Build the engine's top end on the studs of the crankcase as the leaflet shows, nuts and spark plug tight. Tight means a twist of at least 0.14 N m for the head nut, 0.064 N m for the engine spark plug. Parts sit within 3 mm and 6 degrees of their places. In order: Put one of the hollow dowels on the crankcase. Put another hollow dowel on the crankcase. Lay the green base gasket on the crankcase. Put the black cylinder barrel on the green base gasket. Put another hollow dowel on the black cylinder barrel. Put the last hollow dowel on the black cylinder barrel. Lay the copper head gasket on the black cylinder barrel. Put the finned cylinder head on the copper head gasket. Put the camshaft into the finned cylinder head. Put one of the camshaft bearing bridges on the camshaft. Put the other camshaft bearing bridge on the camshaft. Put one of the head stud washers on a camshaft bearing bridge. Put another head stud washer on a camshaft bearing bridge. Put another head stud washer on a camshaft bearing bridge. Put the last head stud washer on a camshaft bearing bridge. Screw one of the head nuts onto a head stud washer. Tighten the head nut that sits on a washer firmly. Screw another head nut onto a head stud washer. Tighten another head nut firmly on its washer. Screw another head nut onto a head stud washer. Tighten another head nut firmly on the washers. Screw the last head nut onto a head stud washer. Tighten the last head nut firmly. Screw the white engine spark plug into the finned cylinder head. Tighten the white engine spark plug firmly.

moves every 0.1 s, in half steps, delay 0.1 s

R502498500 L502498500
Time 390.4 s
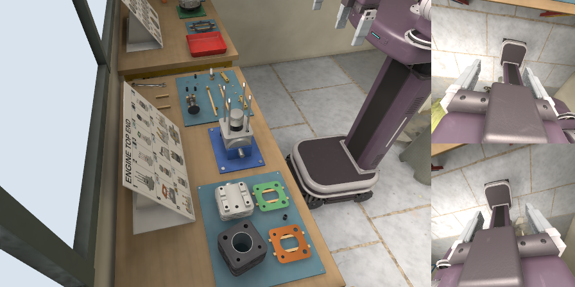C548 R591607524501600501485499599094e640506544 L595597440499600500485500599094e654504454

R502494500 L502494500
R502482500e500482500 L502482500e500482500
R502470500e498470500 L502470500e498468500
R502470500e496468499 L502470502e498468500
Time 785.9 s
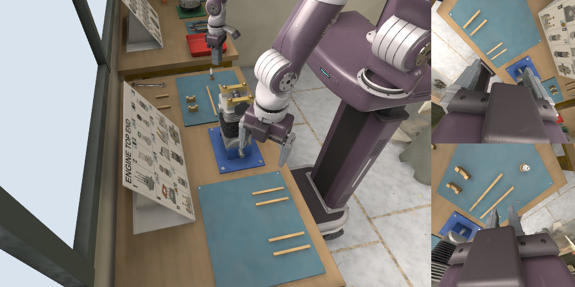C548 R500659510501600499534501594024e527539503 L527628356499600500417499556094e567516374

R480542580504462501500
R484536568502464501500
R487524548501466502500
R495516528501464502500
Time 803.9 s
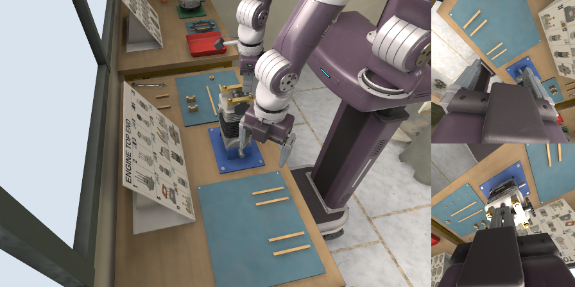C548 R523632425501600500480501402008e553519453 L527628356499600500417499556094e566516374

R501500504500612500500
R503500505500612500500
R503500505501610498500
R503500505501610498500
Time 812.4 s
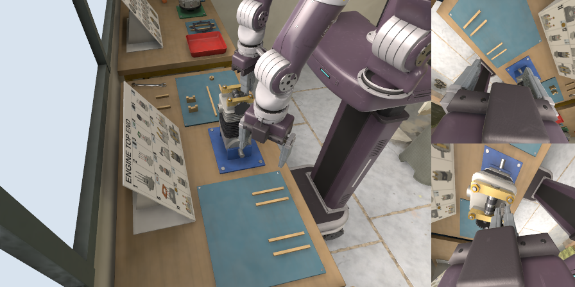C548 R523632425500600500580499559008e553519453 L527628356499600500417499556094e567516375

R503498503501612498500
R503498503500610500500
R503498503500602500510
R503498503501564498500
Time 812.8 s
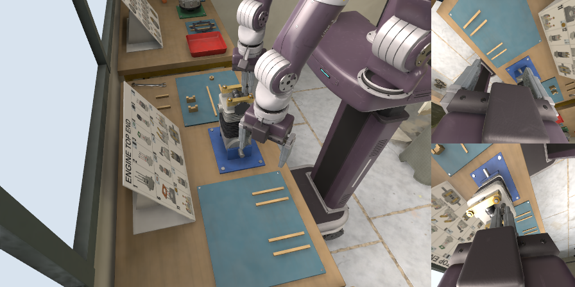C548 R523632425500600500598500481008e553518453 L527628356499600500417499556094e567516375

R501498502
hold
hold
hold
hold
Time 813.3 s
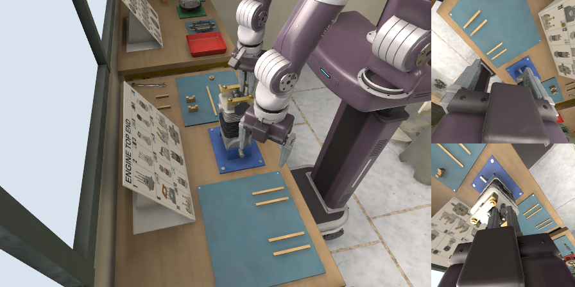C548 R523632425501600500593499463018e553519453 L527628356499600500417499556094e566516374

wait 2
R501498502500454500500
R501498502499408502500
R501500502499390502500
R502500501500388500500
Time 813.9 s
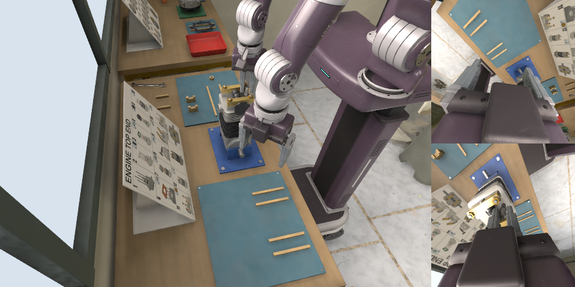C548 R523632425501600501600499496018e553519453 L527628356499600500417499556094e566516374

R502498501500390500500
R501498502498390499500
R501498502498388499500
R501498502500390500500
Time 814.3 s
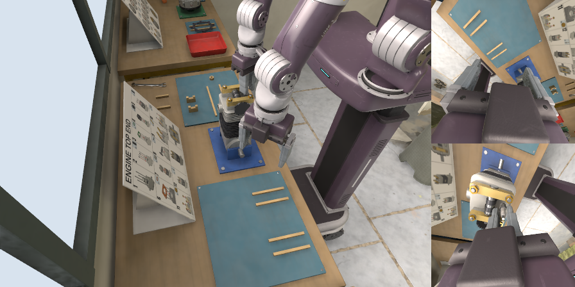C548 R523632425501600501570499572018e553519453 L527628356499600500417499556094e566516374

R501498502500390500500
R501500502500388500500
R501500502500390500500
R504498501500390500500
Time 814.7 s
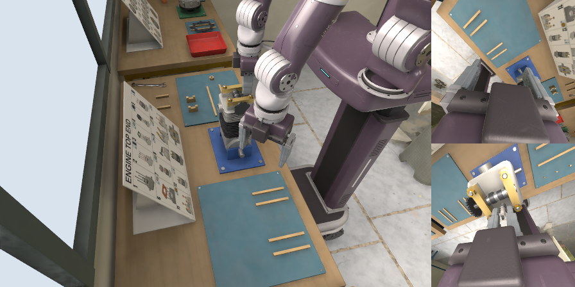C548 R523632425501600501493499600018e553519453 L527628356499600500417499556094e566516374

R504498501500390500500
R501498502498390499500
R501498502498390499500
R501498502499388502500
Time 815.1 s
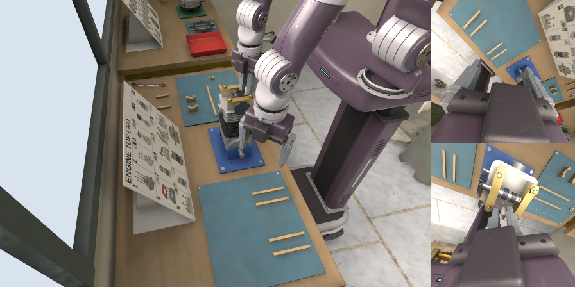C548 R523632425501600501422501562018e553519453 L527628356499600500417499556094e566516374

R501500502499388502500
R501500502500390500500
R501498502500390500500
R501498502500390500500
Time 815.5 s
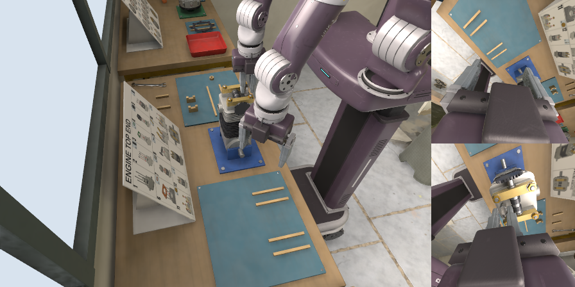C548 R523632425501600501401501484018e553519453 L527628356499600500417499556094e566516374

R501498502499388502500
R502498501498388501500
R504498501498388499500
R501498502500390500500
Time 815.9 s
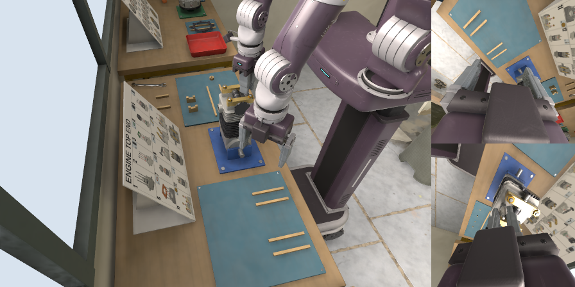C548 R523632425501600501447501415018e553519453 L527628356499600500417499556094e566516374

R501498502500390500500
R501500502500396500500
R501500502498436501500
R501498502498478501500
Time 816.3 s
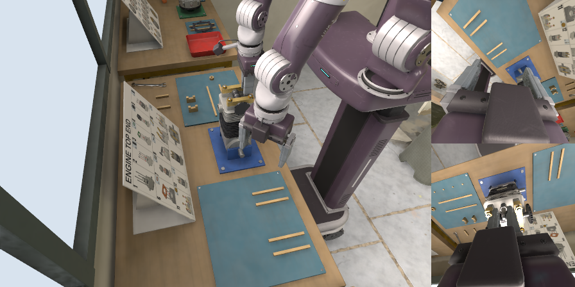C548 R523632425501600501525501403018e553519453 L527628356499600500417499556094e566516374

hold
R502498501500500500481
hold
hold
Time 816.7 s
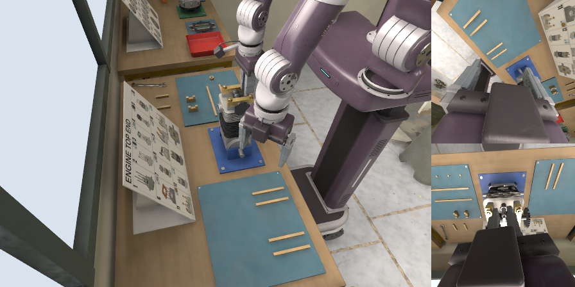C548 R523632425501600500535500406016e553519453 L527628356499600500417499556094e566516374

hold
R501500502500508500500
R501500502500548500500
R501500502500590500500
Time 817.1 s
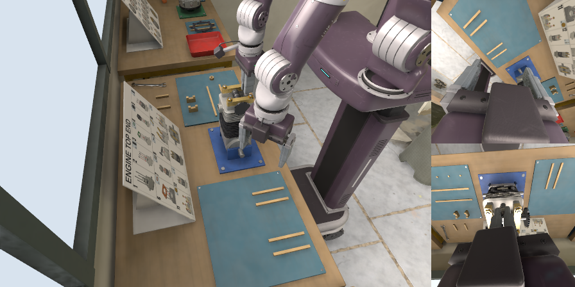C548 R523632425501600501532500405009e553519453 L527628356499600500417499556094e566516374

R501500504500608500500
R501500504500610500500
R501500504501610498500
R501500504501612498500
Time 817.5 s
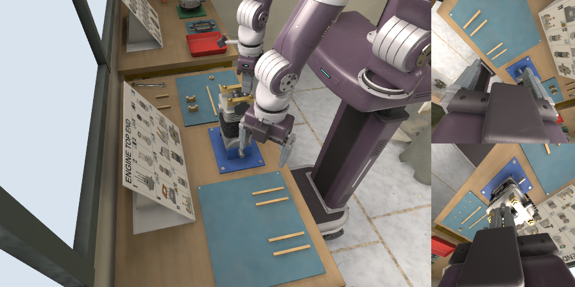C548 R523632425501600500460501408009e553519453 L527628356499600500417499556094e566516374

R501500504500610500500
R503500505502610501500
R503500505502610499500
R503500505501612498500
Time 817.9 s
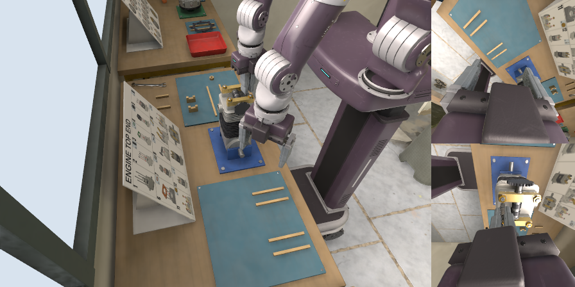C548 R523632425500600500405501468009e553519453 L527628356499600500417499556094e566516374

R503500505500610500500
R503500505501610498500
R503500505501610498500
R503500505500612500500
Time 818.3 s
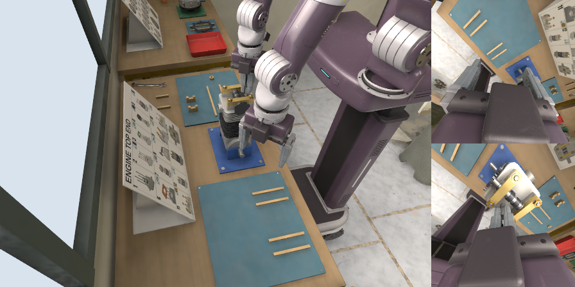C548 R523632425501600500413500549009e553519453 L527628356499600500417499556094e566516375

R503500505500612500500
R503500505501610498500
R503500505501610498500
R503500503501612498500
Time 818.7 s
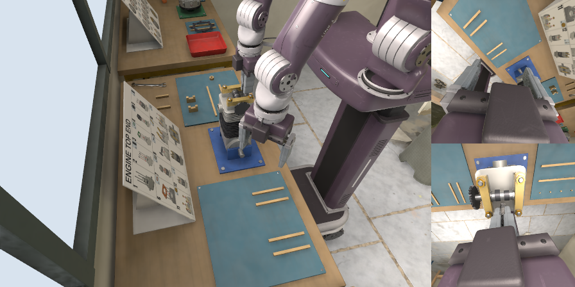C548 R523632425501600500478500598009e553519453 L527628356499600500417499556094e566516375

R503500503500610500500
R503500503500610500500
R503500503501610498500
R503500503501612498500
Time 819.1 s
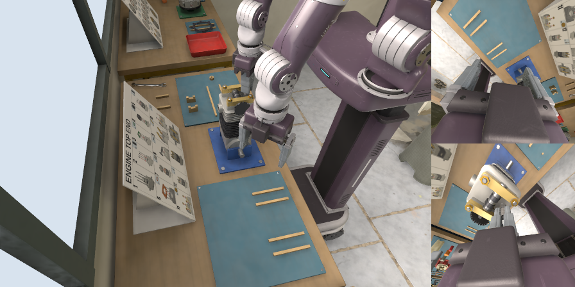C548 R523632425501600500558499582009e553519453 L527628356499600500417499556094e566516375

R503500503500612500500
R503500503500610500500
R503500503501610498500
R503500503501604498510
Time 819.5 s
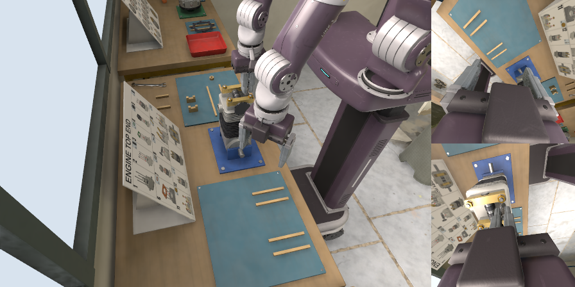C548 R523632425501600500599499511009e553519453 L527628356499600500417499556094e566516375

R503500503500564500509
R501500502500522500500
hold
hold
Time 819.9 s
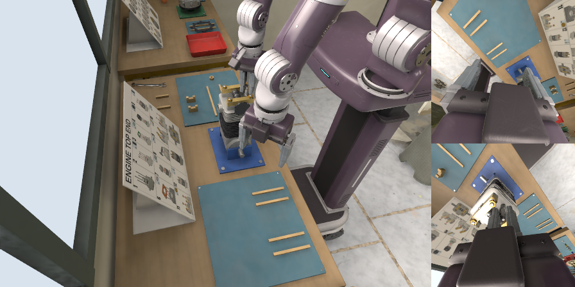C548 R523633425501600500593499462018e553519453 L527628356499600500417499556094e566516375

hold
hold
R502498501500454500500
R502498501500408500500
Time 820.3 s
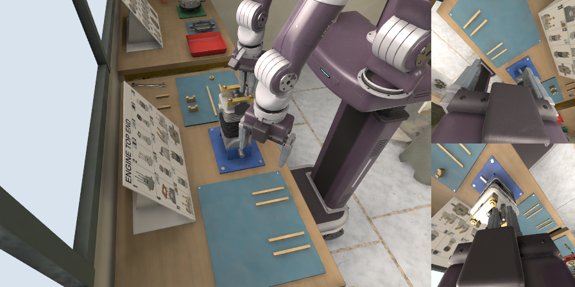C548 R523633425501600501594499467018e552519453 L527628356499600500417499556094e566516374

R501498502499390502500
R501498502498388501500
R501498502498388499500
R501498502500390500500
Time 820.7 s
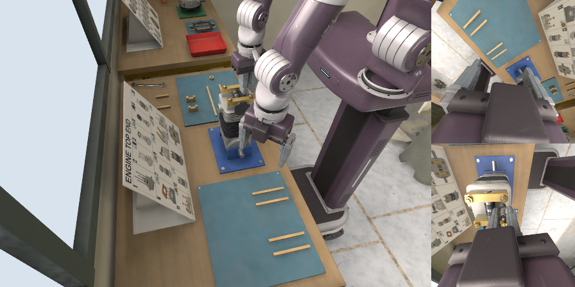C548 R523633425501600500589499546018e553519453 L527628356499600500417499556094e566516374

R501498502500390500500
R502498501500390500500
R502500501500388500500
R501500502500388500500
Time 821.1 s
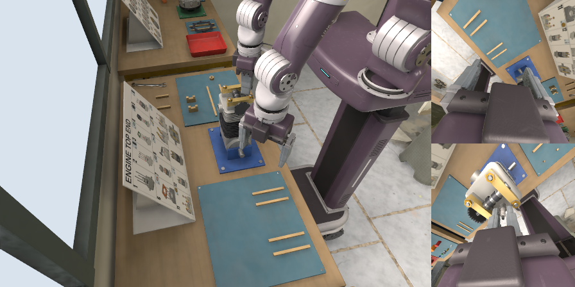C548 R523633425501600501525499597018e553519453 L527628356499600500417499556094e566516374

R501498502500390500500
R501498502498390499500
R501498502498390499500
R503498503499388502500
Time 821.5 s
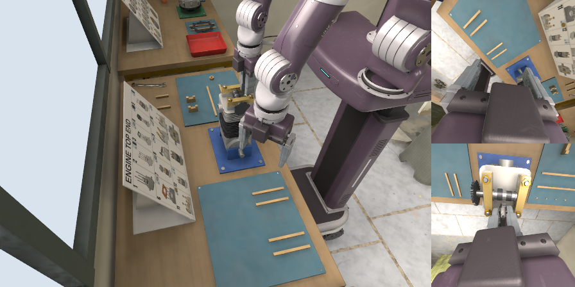C548 R523633425501600500445500583018e552519453 L527628356499600500417499556094e566516374

R503498503499388502500
R501500502500390500500
R501500502500390500500
R502498501500390500500
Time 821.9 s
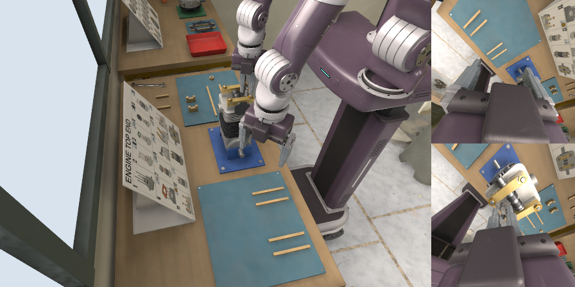C548 R523633425501600501401501515018e553519453 L527628356499600500417499556094e566516374

R502498501500388500500
R501498502499388502500
R501498502498390501500
R501498502498390499500
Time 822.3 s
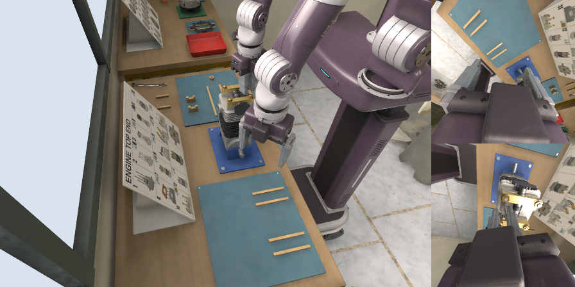C548 R523633425501600501423501436018e553519453 L527628356499600500417499556094e566516374

R501498502500390500500
R501500502499390502500
R501500502499390502500
R501498502500396500500
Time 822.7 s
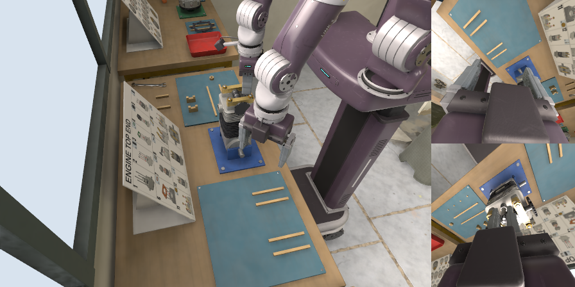C548 R523633425501600501495501400018e553519453 L527628356499600500417499556094e566516374

R502498501500434500500
hold
hold
R501498502498500499482
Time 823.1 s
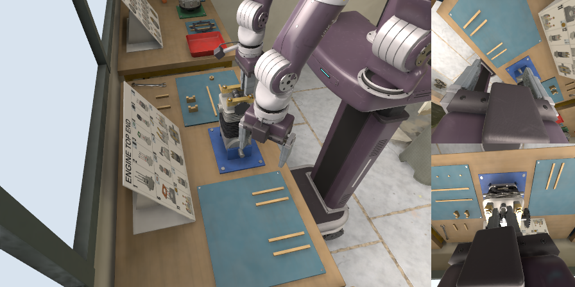C548 R523633425501600501534501406018e553519453 L527628356499600500417499556094e566516374

hold
hold
hold
R501498502500508500500
R501498502500546500500
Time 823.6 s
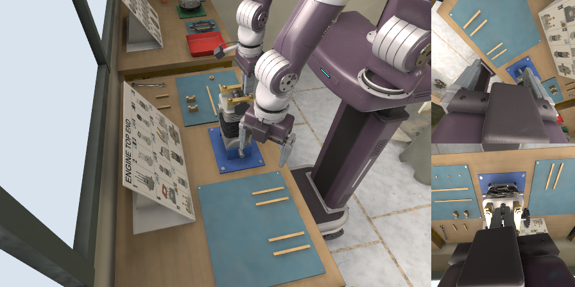C548 R523633425501600500534500406009e553519453 L527628356499600500417499556094e566516374

R501498502500586500500
R501498504500604500500
R501498504500608500500
R501498504502610499500
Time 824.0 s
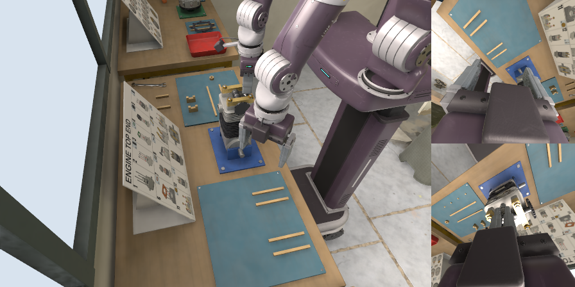C548 R523633425501600500482500402009e553519453 L527628356499600500417499556094e566516374

R501498504501608498500
R503498505500608500500
R503498505502608501500
R503498505501608498500
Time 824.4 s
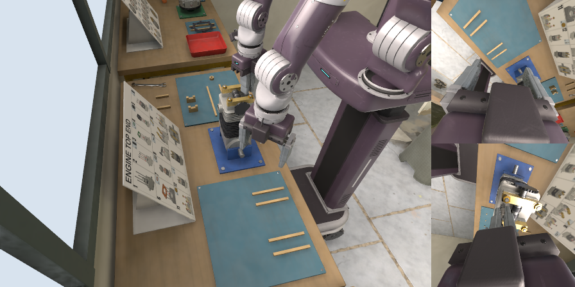C548 R523633425501600500415501447009e553519453 L527628356499600500417499556094e566516374

R503498505501608498500
R503498505502610499500
R503498505501608498500
R503498505501608498500
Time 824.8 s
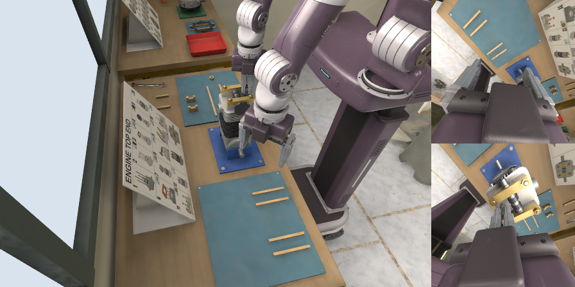C548 R523633425501600500403500526009e553519453 L527628356499600500417499556094e567516375

R503498505501610498500
R503498505501608498500
R503498505501608498500
R503498505501608498500
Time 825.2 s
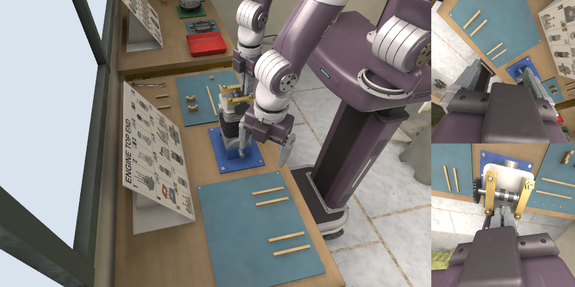C548 R523633425501600500453500588009e552519453 L527628356499600500417499556094e566516375

R503496505501608498500
R503496503501608498500
R503496503500610500500
R503496503500610500500
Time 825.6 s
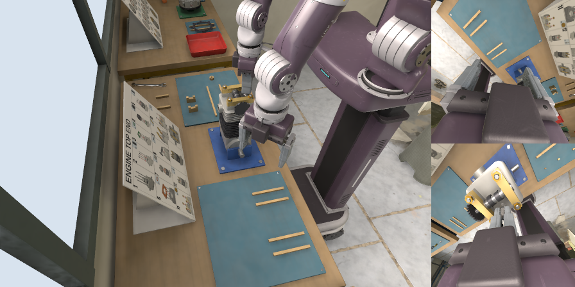C548 R523633425501600500532499595009e552519453 L527628356499600500417499556094e567516375

R503498503500610500500
R503498505500610500500
R503498505500602500500
R503498503501564498500
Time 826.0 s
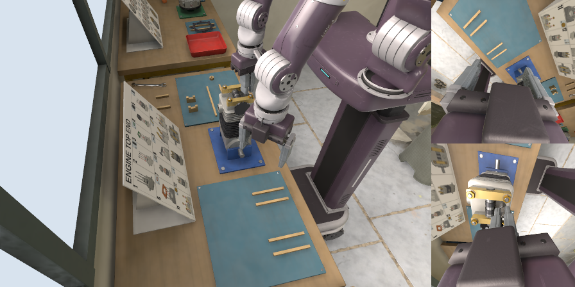C548 R523633425501600500591499541009e553519453 L527628356499600500417499556094e567516375

hold
R503498503500504500500
hold
hold
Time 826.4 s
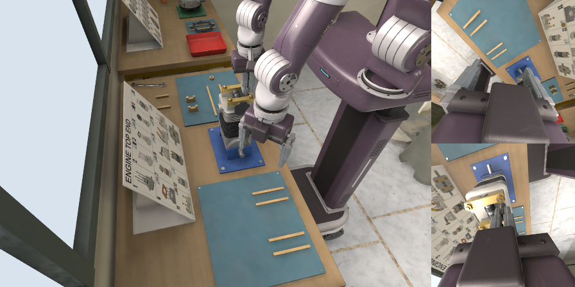C548 R523633425501600500599499514009e552519453 L527628356499600500417499556094e567516375

R503498503500530500500
R503498503500558500500
R503498503500568500500
R501498502501566498500
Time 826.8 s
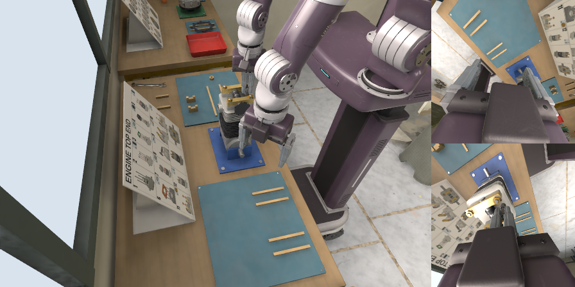C548 R523633425501600500599499487009e553519453 L527628356499600500417499556094e567516375

R501498502501542498500
hold
hold
hold
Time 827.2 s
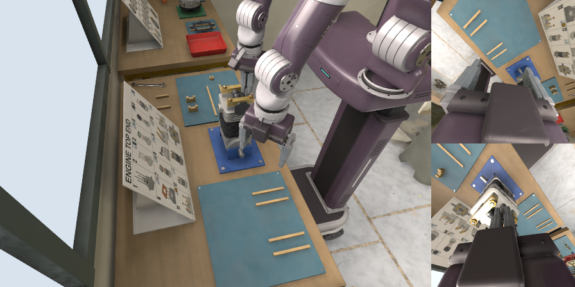C548 R523633425501600500593499463009e552519453 L527628356499600500417499556094e567516375

R502498501500500500511
hold
R501498502
hold
R501492502
R501482502
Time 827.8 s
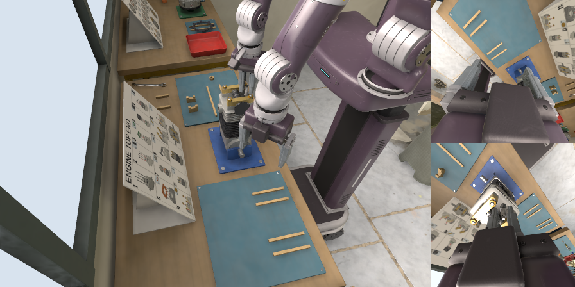C548 R523633425501600501593499463020e552519453 L527628356499600500417499556094e566516374

R501466502
R503446503
R499438512500500500540
R493440527500500500540
